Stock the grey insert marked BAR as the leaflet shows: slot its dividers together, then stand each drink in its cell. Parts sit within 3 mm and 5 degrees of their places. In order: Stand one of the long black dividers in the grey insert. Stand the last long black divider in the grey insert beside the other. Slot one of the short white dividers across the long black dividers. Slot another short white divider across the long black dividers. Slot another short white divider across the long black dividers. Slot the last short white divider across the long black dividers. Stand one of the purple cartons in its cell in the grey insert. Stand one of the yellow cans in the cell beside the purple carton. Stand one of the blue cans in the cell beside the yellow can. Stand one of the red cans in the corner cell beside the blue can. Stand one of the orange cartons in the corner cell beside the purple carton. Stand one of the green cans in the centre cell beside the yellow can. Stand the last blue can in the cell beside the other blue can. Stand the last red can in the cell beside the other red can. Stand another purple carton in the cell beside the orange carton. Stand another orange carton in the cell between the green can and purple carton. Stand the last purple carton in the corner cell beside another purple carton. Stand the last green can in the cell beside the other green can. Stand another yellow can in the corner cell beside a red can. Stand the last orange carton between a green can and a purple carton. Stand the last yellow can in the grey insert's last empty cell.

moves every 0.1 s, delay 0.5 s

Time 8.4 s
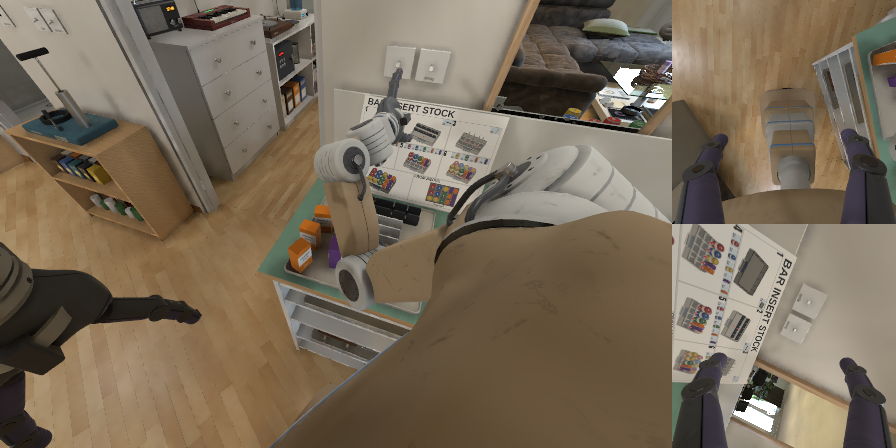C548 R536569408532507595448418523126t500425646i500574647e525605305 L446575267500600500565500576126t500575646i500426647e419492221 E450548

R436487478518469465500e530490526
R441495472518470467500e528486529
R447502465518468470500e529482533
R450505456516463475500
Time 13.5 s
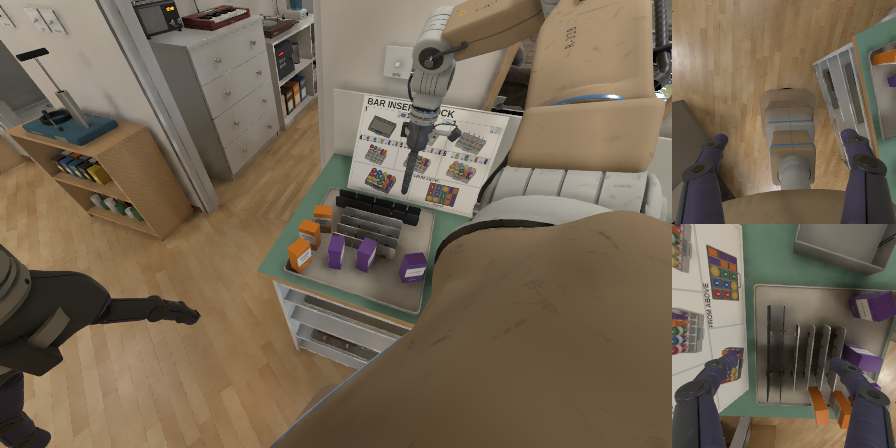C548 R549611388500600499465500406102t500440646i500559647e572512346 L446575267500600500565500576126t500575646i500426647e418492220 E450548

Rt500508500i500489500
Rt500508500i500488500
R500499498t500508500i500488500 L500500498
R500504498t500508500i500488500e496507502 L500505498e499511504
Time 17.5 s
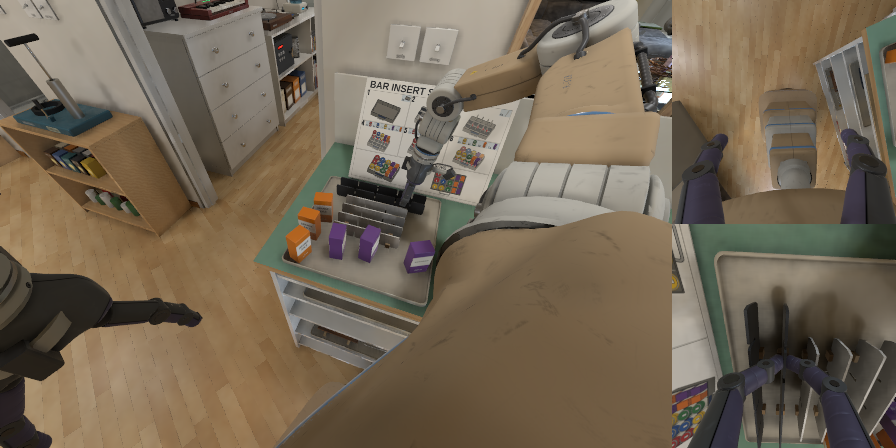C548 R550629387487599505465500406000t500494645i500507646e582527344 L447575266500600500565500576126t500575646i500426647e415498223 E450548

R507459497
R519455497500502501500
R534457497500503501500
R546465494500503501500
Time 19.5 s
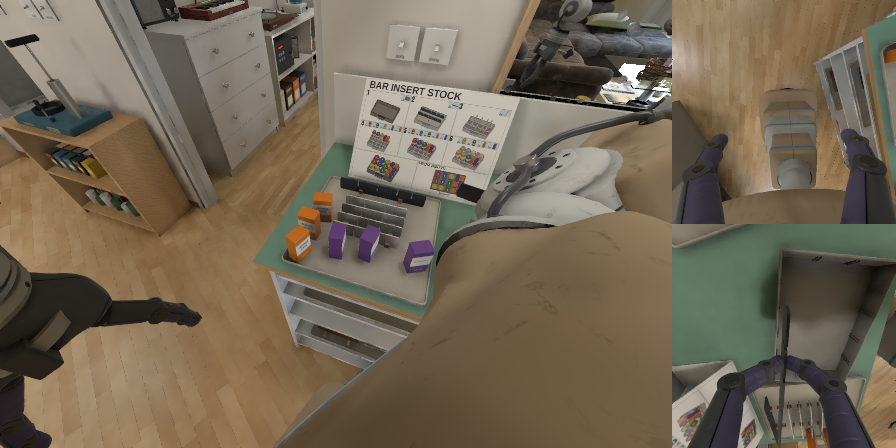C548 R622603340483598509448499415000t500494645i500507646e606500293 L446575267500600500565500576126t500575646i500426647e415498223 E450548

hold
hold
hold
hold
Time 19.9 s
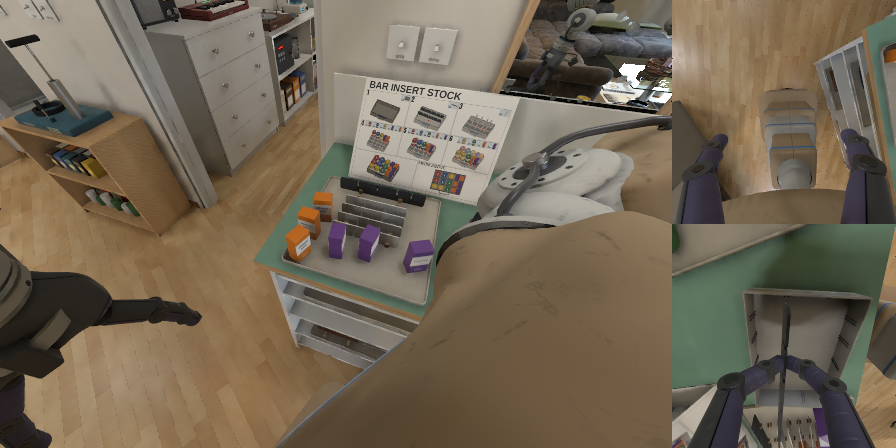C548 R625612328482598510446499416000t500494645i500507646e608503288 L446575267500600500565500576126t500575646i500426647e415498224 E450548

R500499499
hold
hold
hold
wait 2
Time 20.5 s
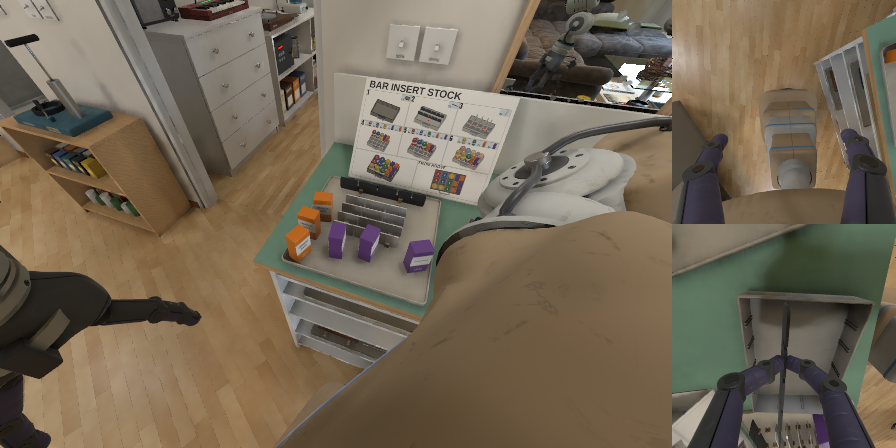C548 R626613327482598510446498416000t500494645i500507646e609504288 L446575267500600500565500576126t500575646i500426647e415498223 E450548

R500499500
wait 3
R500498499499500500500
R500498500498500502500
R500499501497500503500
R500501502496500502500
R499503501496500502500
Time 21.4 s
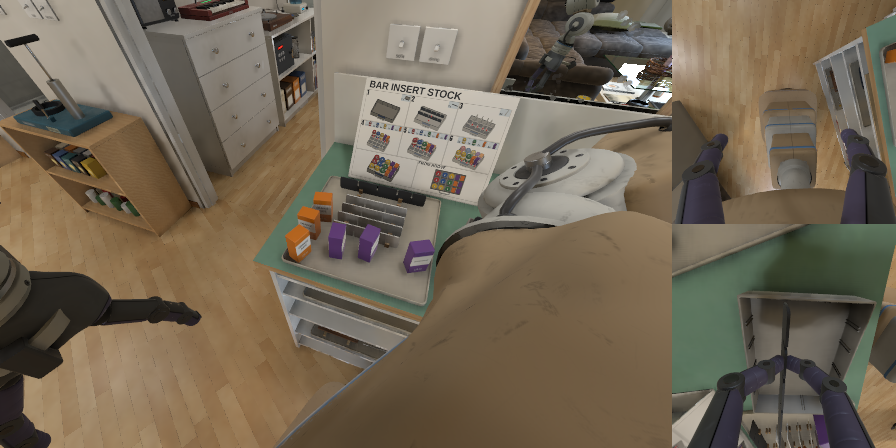C548 R626613327482598510446499416000t500494645i500507646e609504289 L446575267500600500565500576126t500575646i500426647e415498223 E450548

R500503500
R500504499
R500504498
R500504498
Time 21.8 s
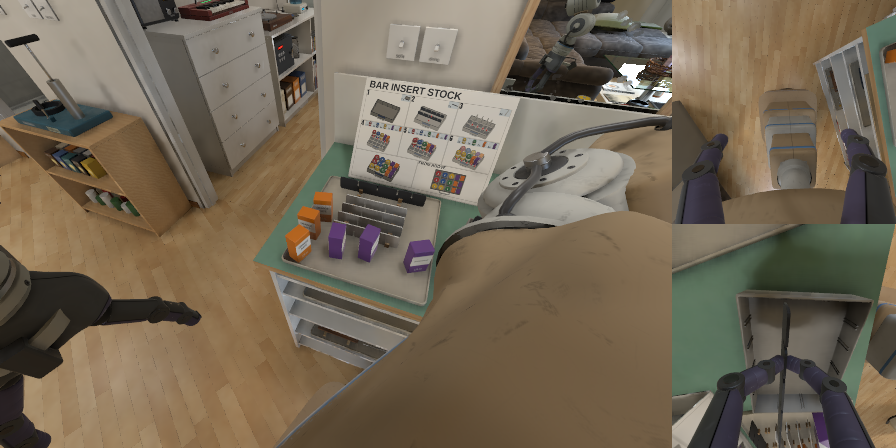C548 R625614328479598505446493416000t500494645i500507646e609505293 L446575267500600500565500576126t500575646i500426647e415498223 E450548

R500504499
R500504499
R500504499
R500504499
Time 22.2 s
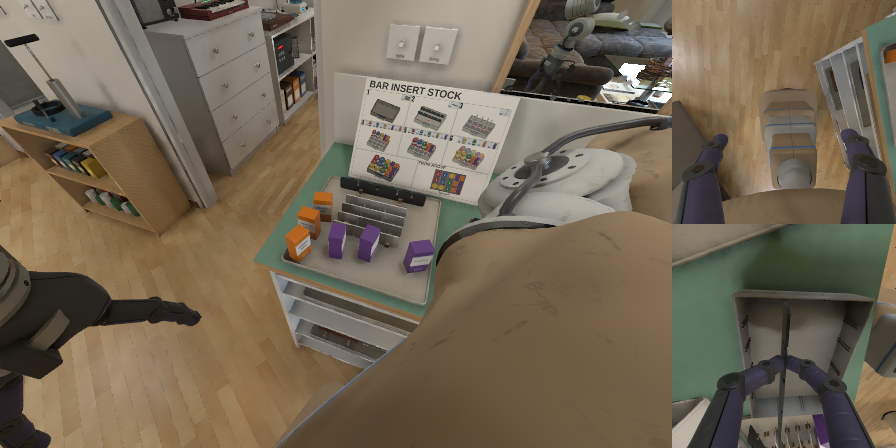C548 R625616328478598503446491416000t500494645i500507646e609507294 L446575267500600500565500576126t500575646i500426647e415498223 E450548

R500504499500500499500
R500503498
R500503498
R500502499
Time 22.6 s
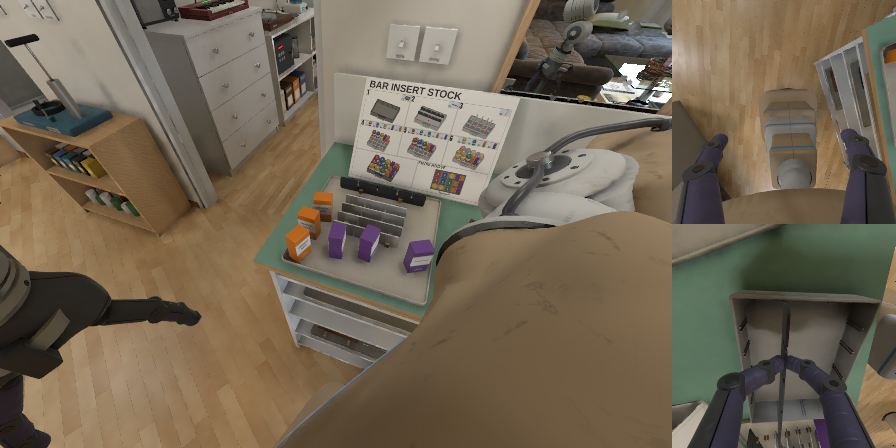C548 R625618328478598503446491416000t500494645i500507646e610509295 L446575267500600500565500576126t500575646i500426647e415498223 E450548

R500501499499500499500
R500501499
R500502499
R500502499
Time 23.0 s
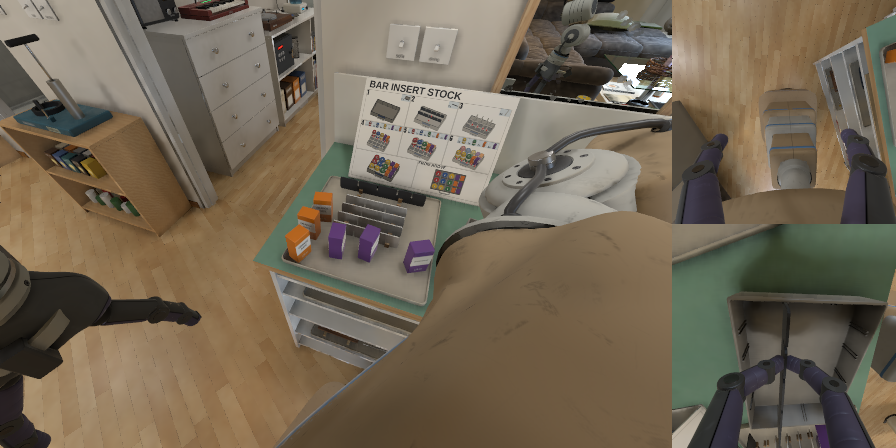C548 R625621328479598503446491416000t500494645i500507646e611510295 L446575267500600500565500576126t500575646i500426647e415498223 E450548

R500501499
R500501499
hold
hold
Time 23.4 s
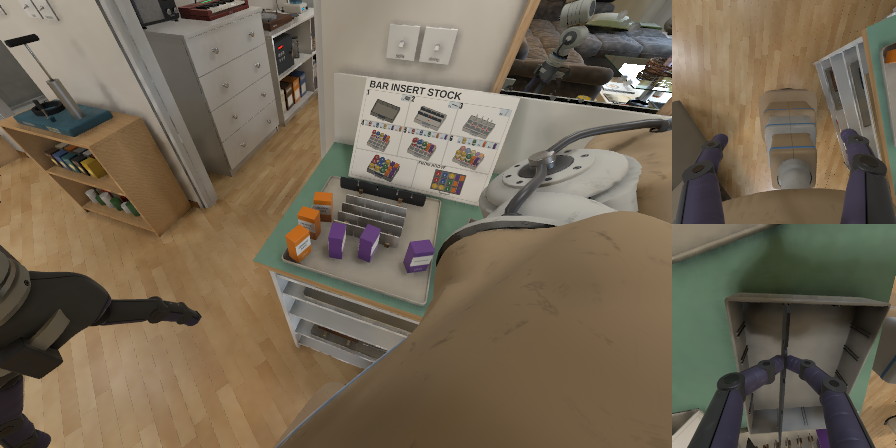C548 R625622328480598502446491416000t500494645i500507646e611511296 L446575267500600500565500576126t500575646i500426647e415498223 E450548

R500503499t500526483i500458467
R500508499
R500511499
R500511499
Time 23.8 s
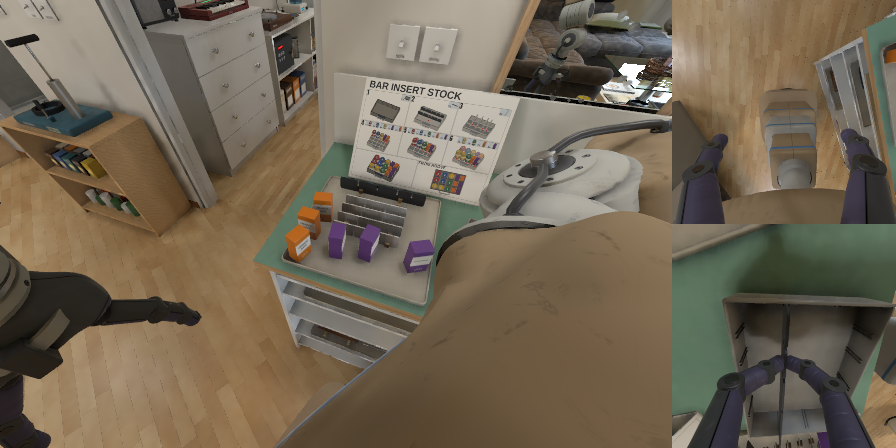C548 R625623328480598502446491416000t500494645i500507646e611512297 L446575267500600500565500576126t500575646i500426647e415498223 E450548

R500508499
R500505499
hold
hold
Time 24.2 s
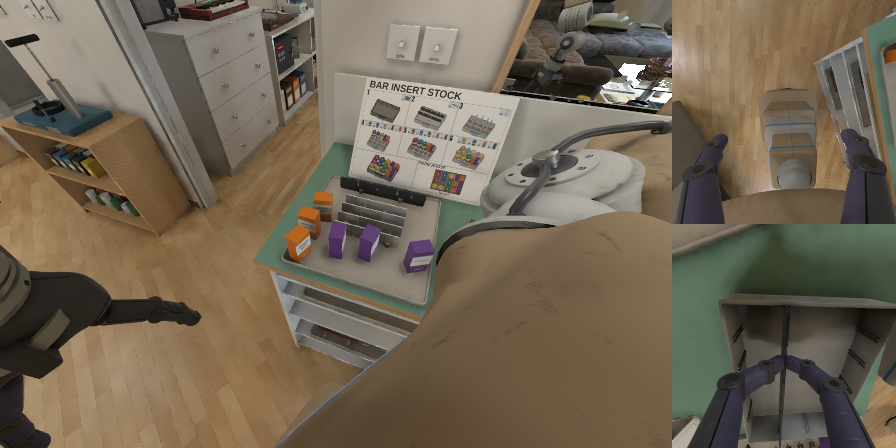C548 R625627328480598502446490417000t500494645i500507646e612514298 L446575267500600500565500576126t500575646i500426647e415498223 E450548

hold
Rt500520488i500466477
Rt500507497i500487494
Rt500499500i500501500
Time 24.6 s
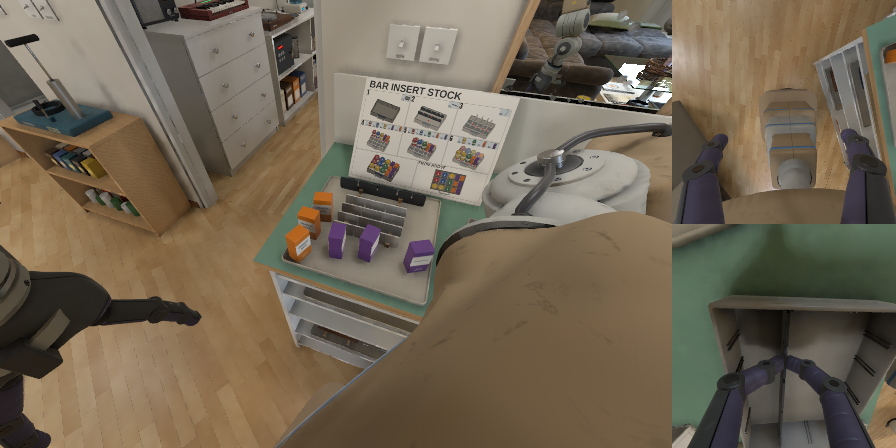C548 R625630328480598502446491416000t500494645i500507646e613517298 L446575267500600500565500576126t500575646i500426647e415498223 E450548

Rt500497500i500503500
Rt500495500i500504500
Rt500493500i500505499
Rt500495501i500505500
Ri500503500
R500497498
R500490499
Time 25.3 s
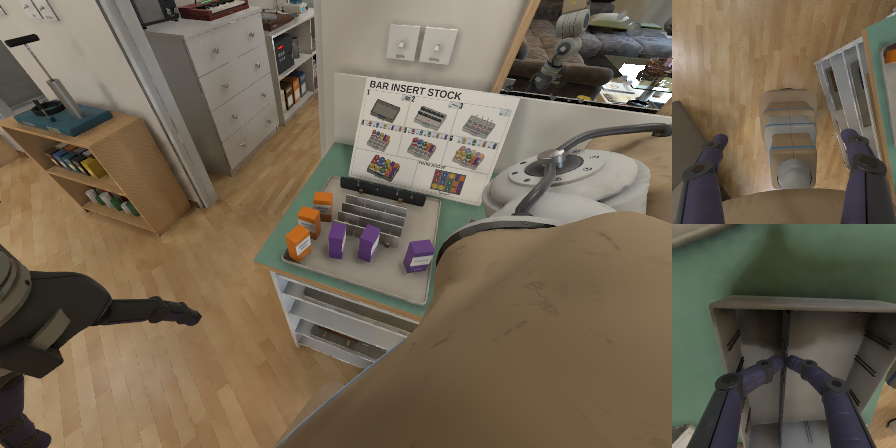C548 R625630328480598502446491416003t500491645i500510647e613517298 L446575267500600500565500576126t500575646i500426647e415498223 E450548

R500481500
R497469508500500499500
R493459519500499499500
R486461534500497498500
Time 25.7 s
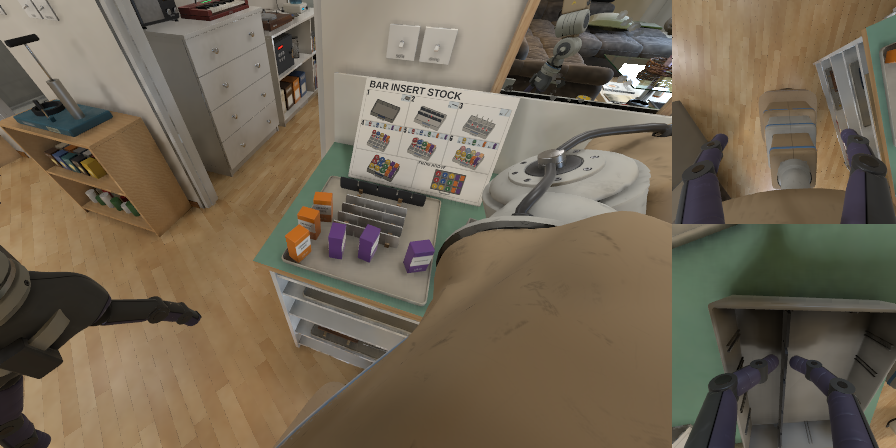C548 R625629328480598502446491416012t500486646i500514646e612516298 L446575267500600500565500576126t500575646i500426647e415498223 E450548

R480466549500497497500
R472476558499497497500
R466485561500496497500
R459492560500496497500
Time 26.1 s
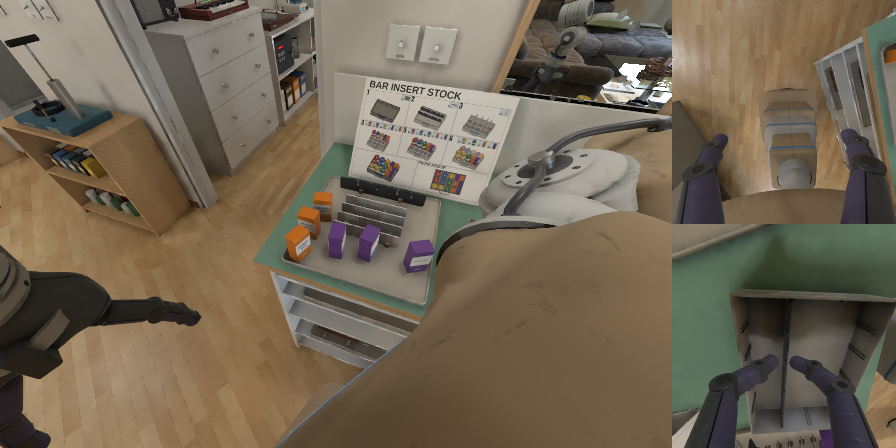C548 R624618333481598502446491416012t500486646i500514646e609508298 L446575267500600500565500576126t500575646i500426647e415498223 E450548

R453496557500496497500
R447498552501496497500
R443499547501496497500
R439498540501496497500
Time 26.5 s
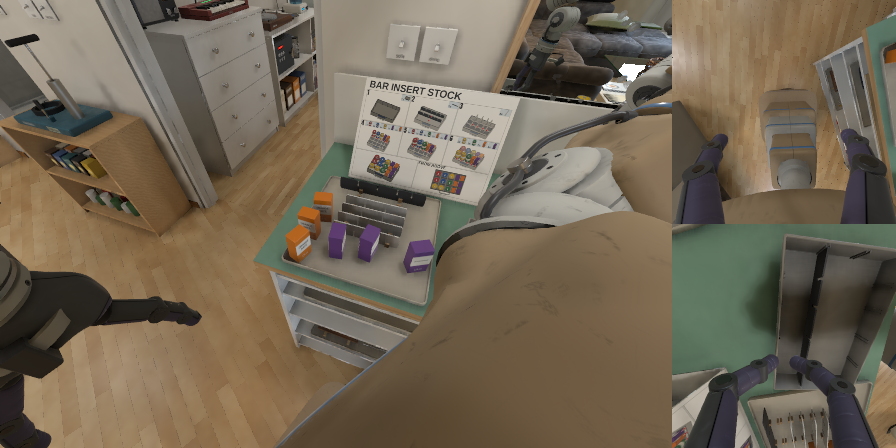C548 R613607357487599500451493413012t500486646i500514646e601503312 L446575267500600500565500576126t500575646i500426647e415498223 E450548

R438499533501495497500
R440501525502495497500
R442505519502496497500
R449513514501497497500
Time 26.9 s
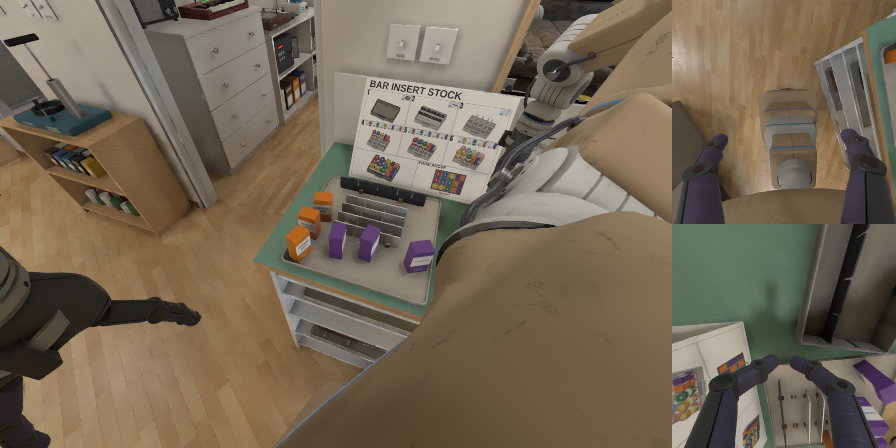C548 R591606380492600499456495411012t500486646i500514646e591507330 L446575266500600500565500576126t500575646i500426647e415498223 E450548

R456520510501497498500
R473520505
R488516501501498500500
R496509499
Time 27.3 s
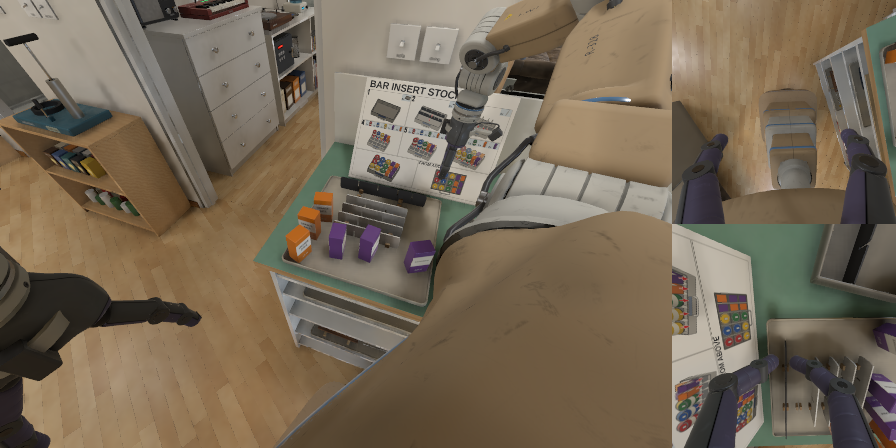C548 R566608392498600499461498408012t500486646i500514646e577511342 L447575266500600500565500576126t500575646i500426647e415498223 E450548

hold
hold
hold
hold
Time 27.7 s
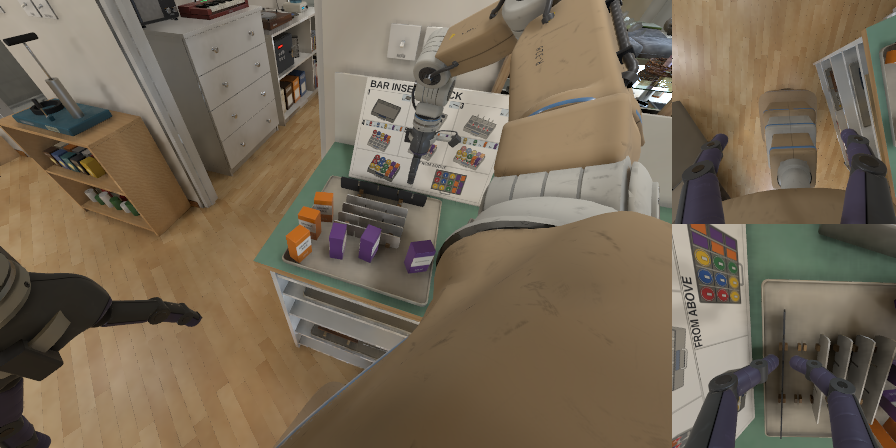C548 R553617396501600499464500407012t500486646i500514646e567516349 L447575266500600500565500576126t500575646i500426647e415498223 E450548

hold
hold
hold
hold
hold
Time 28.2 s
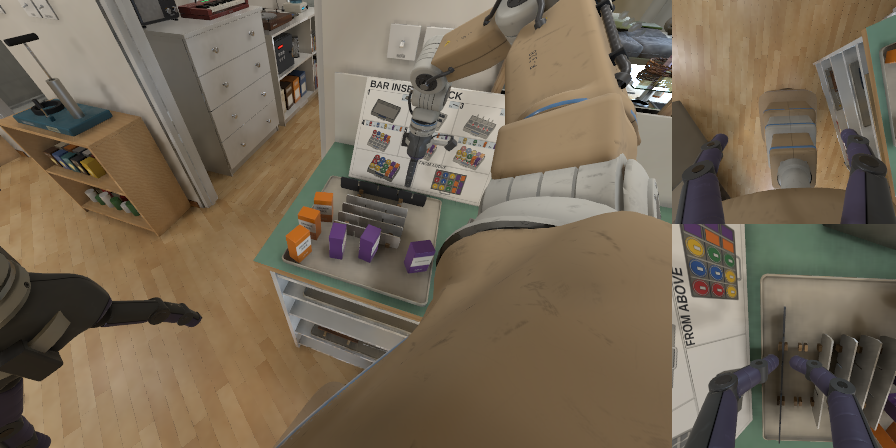C548 R553618396500600500465500406012t500486646i500514646e566516349 L447575266500600500565500576126t500575646i500426647e415498223 E450548

hold
R500497498
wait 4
Re491494501
Re484489501
Re482488500
Re483491500
Re485494501
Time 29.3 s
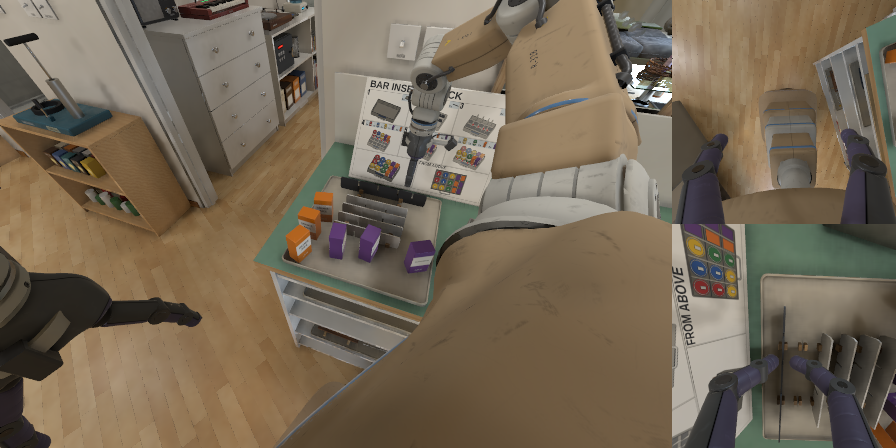C548 R553617396500600500465500406012t500486646i500514646e567516349 L447575266500600500565500576126t500575646i500426647e415498223 E450548

hold
hold
hold
hold
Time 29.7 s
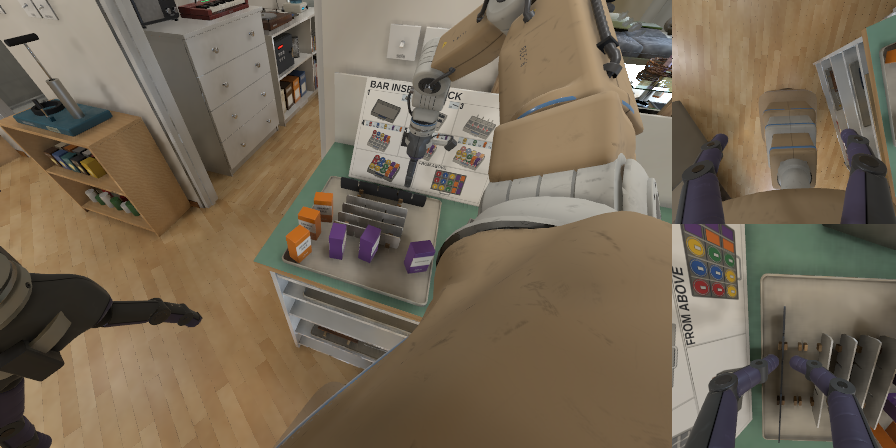C548 R553617396501600500465500406012t500486646i500514646e560511349 L447575266500600500565500576126t500575646i500426647e415498223 E450548

R500510499501500501500
R500521500
R501522500
R500516499
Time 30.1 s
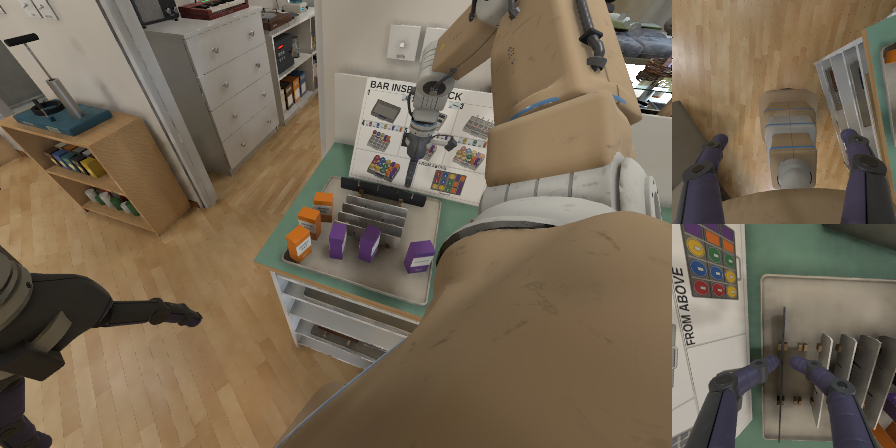C548 R553618396500600500465500406012t500486646i500514646e558510349 L447575266500600500565500576126t500575646i500426647e415498223 E450548

R500510498
R500505498t500505500i500496500
hold
Rt500505500i500496500
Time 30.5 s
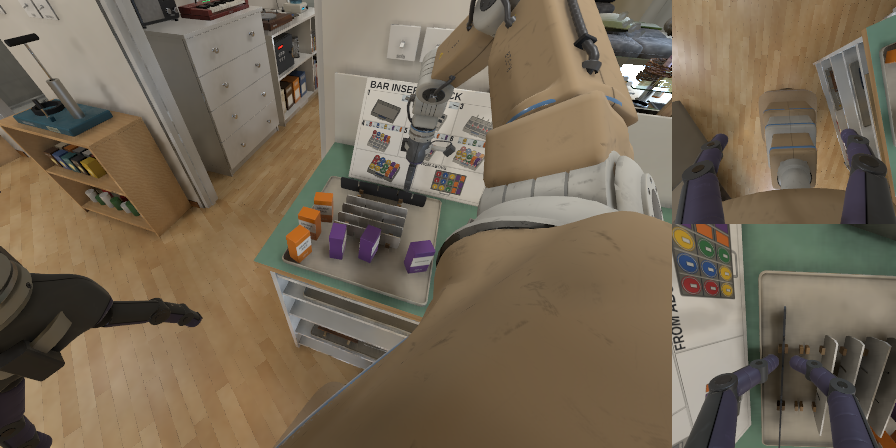C548 R553624396500600500465500406012t500486646i500514646e558516351 L447575266500600500565500576126t500575646i500426647e415498223 E450548

Rt500505500i500496500
Rt500505500i500496500
Ri500495500
Rt500510494i500484492
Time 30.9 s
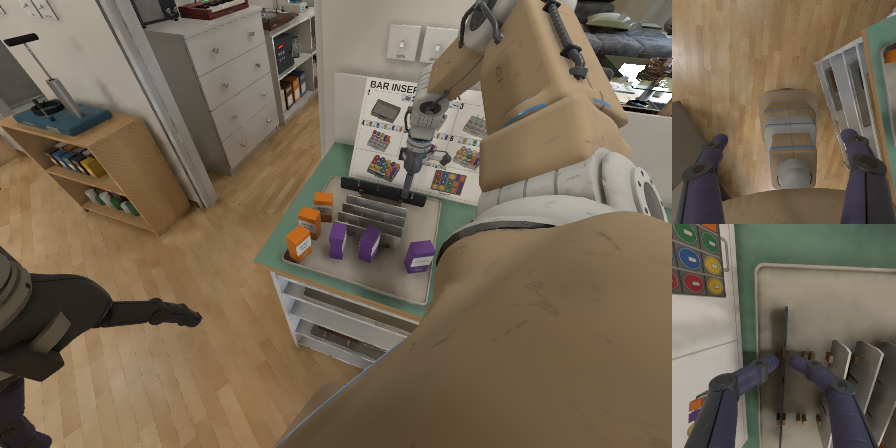C548 R553629396500600500465500406008t500488646i500513646e558519352 L447575266500600500565500576126t500575646i500426647e415498223 E450548

Rt500520487i500469480
Rt500529480i500459468
Rt500528481i500461470
R500497499i500460470
